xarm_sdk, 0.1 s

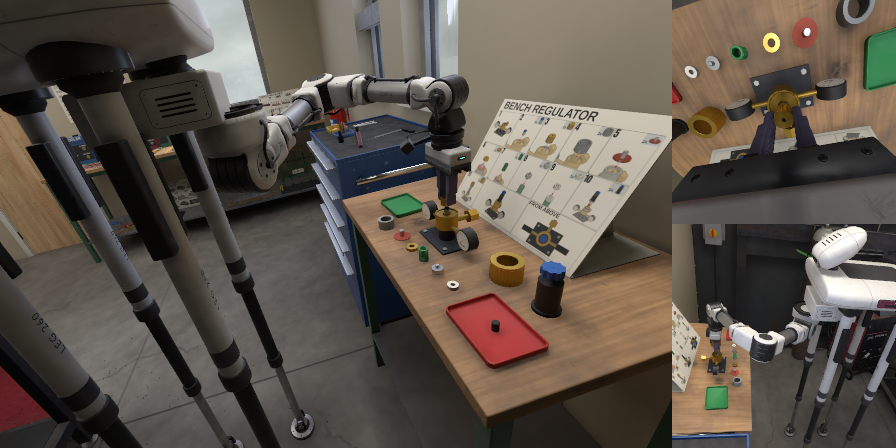R 661 -29 964, 0 0 -100, 1 100 0, 24. Base. Camera 309 -633 1282, 12 88 -46, 96 -22 -17
arm.set_servo_cartesian([660.6, -29.0, 964.3, 179.8, -0.2, 179.5])
arm.set_gripper_position(189)
base.move(0.0, 0.0, 0.0)

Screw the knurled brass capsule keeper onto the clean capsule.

arm.set_servo_cartesian([660.6, -29.0, 962.3, 179.8, -0.2, 179.5])
arm.set_gripper_position(0)
base.move(-0.2, 0.0, 0.0)
